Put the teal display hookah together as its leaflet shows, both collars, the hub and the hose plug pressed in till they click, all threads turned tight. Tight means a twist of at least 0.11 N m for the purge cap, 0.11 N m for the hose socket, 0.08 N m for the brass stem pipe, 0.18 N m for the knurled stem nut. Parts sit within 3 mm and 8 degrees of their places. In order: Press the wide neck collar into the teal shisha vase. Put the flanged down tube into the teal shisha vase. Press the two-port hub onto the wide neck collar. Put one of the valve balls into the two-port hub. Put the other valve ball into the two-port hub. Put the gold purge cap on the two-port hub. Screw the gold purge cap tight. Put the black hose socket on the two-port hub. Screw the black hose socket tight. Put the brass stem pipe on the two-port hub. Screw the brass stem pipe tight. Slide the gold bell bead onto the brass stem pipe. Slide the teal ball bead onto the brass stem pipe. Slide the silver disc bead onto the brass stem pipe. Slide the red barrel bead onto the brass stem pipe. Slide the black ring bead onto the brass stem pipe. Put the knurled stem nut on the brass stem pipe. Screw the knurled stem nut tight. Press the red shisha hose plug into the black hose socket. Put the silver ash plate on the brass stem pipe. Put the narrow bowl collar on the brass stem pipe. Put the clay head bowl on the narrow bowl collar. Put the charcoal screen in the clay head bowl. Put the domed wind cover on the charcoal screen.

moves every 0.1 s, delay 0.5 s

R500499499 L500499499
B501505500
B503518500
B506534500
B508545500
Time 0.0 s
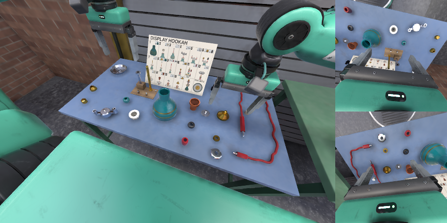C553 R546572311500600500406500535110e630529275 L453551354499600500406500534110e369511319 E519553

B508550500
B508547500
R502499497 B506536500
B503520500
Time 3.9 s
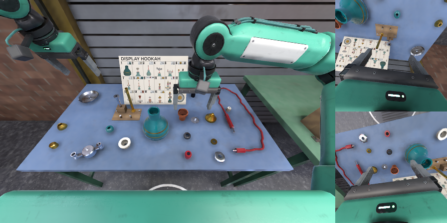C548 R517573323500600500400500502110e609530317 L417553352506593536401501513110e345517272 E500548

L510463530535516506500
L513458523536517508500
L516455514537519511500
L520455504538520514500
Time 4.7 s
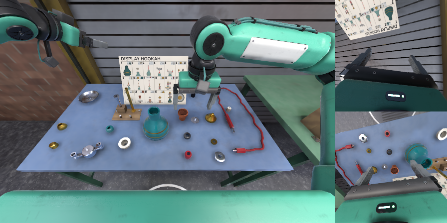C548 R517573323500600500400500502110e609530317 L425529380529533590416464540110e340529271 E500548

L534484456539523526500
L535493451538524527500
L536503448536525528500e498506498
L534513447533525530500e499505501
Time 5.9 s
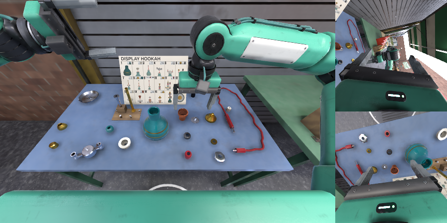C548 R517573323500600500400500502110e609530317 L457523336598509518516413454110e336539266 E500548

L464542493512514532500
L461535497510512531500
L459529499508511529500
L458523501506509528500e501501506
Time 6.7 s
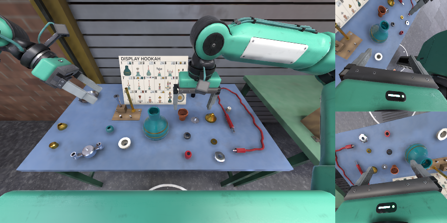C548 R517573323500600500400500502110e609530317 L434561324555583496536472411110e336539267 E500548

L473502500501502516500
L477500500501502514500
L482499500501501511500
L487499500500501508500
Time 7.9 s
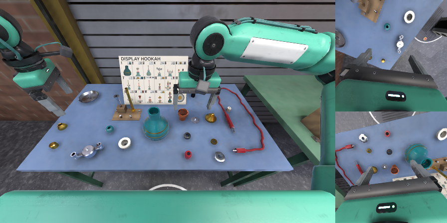C548 R517573323500600500400500502110e609530317 L404568327500600500533500405110e337538268 E500548

L502498498
hold
L501498498
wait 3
R500500500
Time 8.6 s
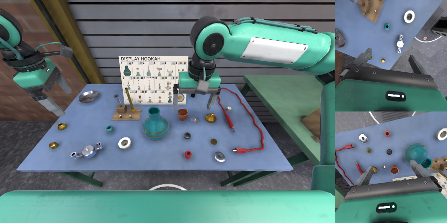C548 R517573323500600500400500502110e609530317 L404568326500600500533500405110e337538268 E500548

R498500502501499502500
R495500506503499504500
R493501509505498506500e504502498
R490501513506497509500e506503497
R488500517507497511500e507505497
R486498521509496512500e507505497
R484497524512495513500e509505496
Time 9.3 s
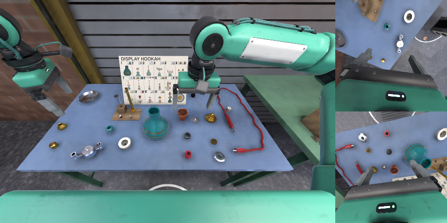C548 R516573324499600501400499501110e609531317 L404568326500600500533500405110e337538268 E500548

R483494527514493514500e509507496
R482490530517492515500e510507495
R482486533519491516500e511508494
R482481534522490517500e513509493
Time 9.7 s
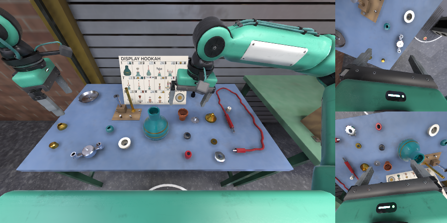C548 R512574331486598510401486496110e611532316 L404568326500600500533500405110e337538268 E500548

R484476534525488516500e513510493
R486471532528487515500e514510492
R488467529531486514500e514510491
R491463524534485513500e515511490
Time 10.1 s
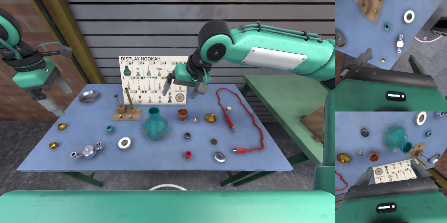C548 R504571343464589528407469480110e615534314 L404568326500600500533500405110e337538268 E500548

R494460518536484512500e515511489
R497459511539484510500e515513489
R500460502540484508500e515511488
R502461493543482505500e515509487
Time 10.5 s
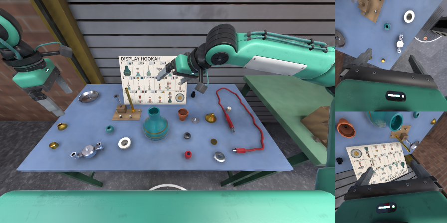C548 R497561358440564548421463451110e620538310 L404568326500600500533500405110e337538268 E500548

R505461483546482503500e515507486
R508458471550482500500
R509459459554482497500
R511467450556481494500
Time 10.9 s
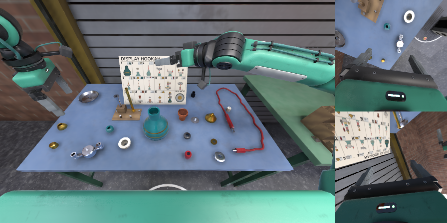C548 R495545365421525556440489421110e626542306 L404568326500600500533500405110e337538268 E500548

R513482446555480490500e513491481
R516498445554480487500
R520515449552480485500
R525528453549479482500
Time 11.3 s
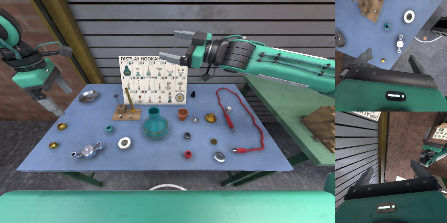C548 R496528356408492537463547420110e633542298 L404568326500600500533500405110e337538268 E500548

R530538461546479479500 L501499499
R536544471542479477500
R542547481538480476500
R547548489534482474500
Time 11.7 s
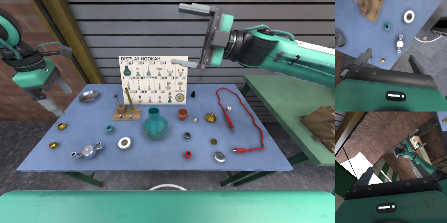C548 R502523334400493501493596474110e639539290 L404568326500600500533500405110e337538268 E500548

R552545495530483473500
R556540501526484472500
R558534505523486473500
R558528507519488473500
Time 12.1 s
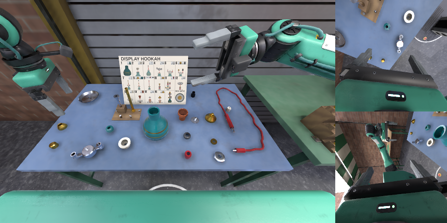C548 R515540320408532478522589540110e643537281 L404568326500600500533500405110e337538268 E500548

R557522508516491474500
R554515508513492476500
R551510507510494477500e503498491
R547506505508495479500e502496491
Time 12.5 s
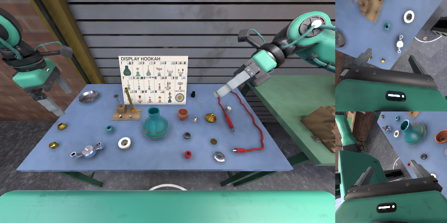C548 R538558318434573481536552577110e647538273 L404568326500600500533500405110e337538268 E500548

R541503504506496482500
R535501502504498485500
R528499501503499487500
R521498501502499490500
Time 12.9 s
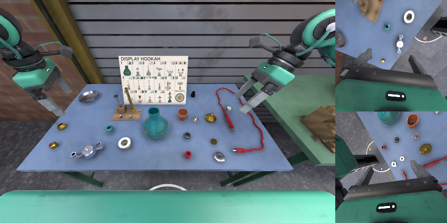C548 R562567322467594492538521590110e649538268 L404568326500600500533500405110e337538268 E500548

R515498500502499493500
R508499499
R503499499
R501499499500500499500
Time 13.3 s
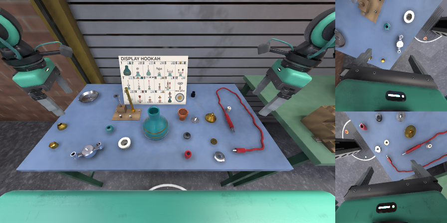C548 R579568323491600498537505593110e650538264 L404568326500600500533500405110e337538268 E500548

hold
hold
hold
hold
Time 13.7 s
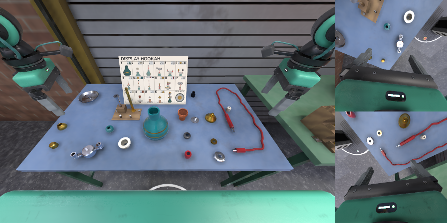C548 R584568323499600500536500593110e650539263 L404568326500600500533500405110e337538268 E500548

hold
R499499498
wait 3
L507510497500501500472
L515522496
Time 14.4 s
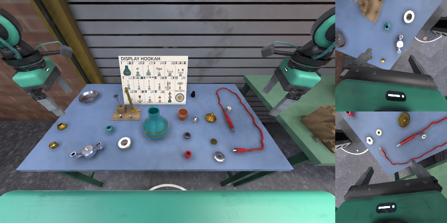C548 R584568323500600500536500593110e650538264 L404568326500600500533500405110e337538268 E500548

L522533494500501500500
L526539493501502500500
L529543493
R500499499 L529543493500502500500
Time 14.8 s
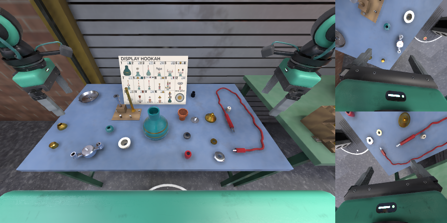C548 R584568323500600500536500593110e650538264 L405569326500600500532500405109e337538269 E500548

L529543492500502499500e510502523
L529543492500502499500
L529543493501502499500
L529543493501502499500
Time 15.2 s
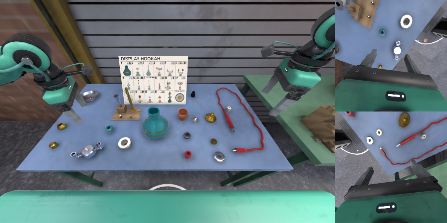C548 R584568323500600500536500593110e650538264 L416586324499600500530500405082e338540274 E500548

L529542493500502500500
L527540493500502500500e519510534
L522532494
L514521495501501499500
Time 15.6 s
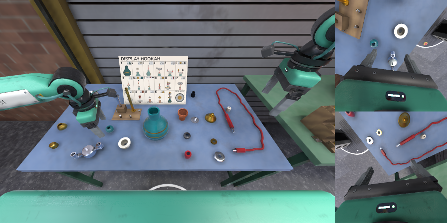C548 R584568323500600500536500593110e650538264 L428604320500600500527500404082e343542285 E500548

L507510497
hold
hold
hold
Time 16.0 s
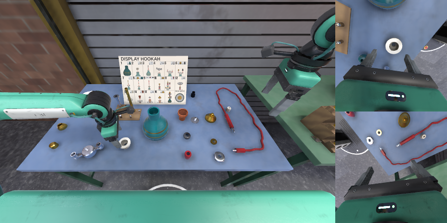C548 R584568323500600500536500593110e650539263 L439622317499600500525500403082e351547298 E500548

hold
hold
L498500500
hold
L499500500
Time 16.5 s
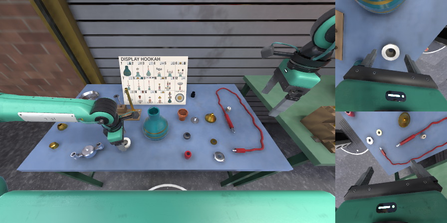C548 R584568323500600500536500593110e650539263 L441624317500600501524500403082e352549300 E500548

hold
hold
L499506499
L498513499
L498514499
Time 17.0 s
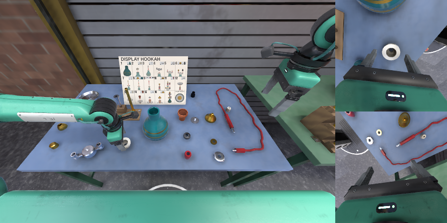C548 R584568323500600500536500593110e650539264 L441625317500600501524500403082e352549300 E500548

L498511500
L499506500500500500500
hold
L500500499
L500500499500500500460
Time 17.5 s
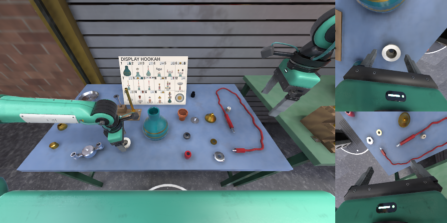C548 R584568323500600500536500593110e650539264 L440628317500600500524500403082e352551300 E500548

L500499499500500500460
L500499499500500500460
L500499499500500500490
L500497499500500500490
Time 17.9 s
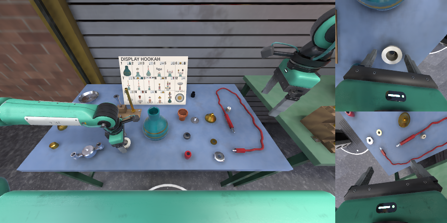C548 R584568323500600500536500593110e650539263 L440631317500600500524500403082e352552300 E500548

L500486500500500500490
L501473501e500485498
L507460504e505478503
L513453508e511475509
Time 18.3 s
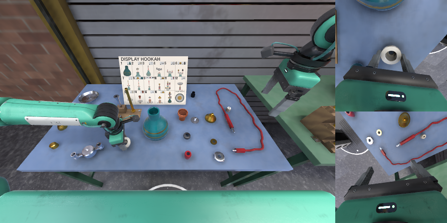C548 R584568323500600500536500593110e650539263 L440631317500600500524500403056e352552301 E500548

L517449510e512474511
L518450511e516474512
L518451511e518474512
L520452513e519475513
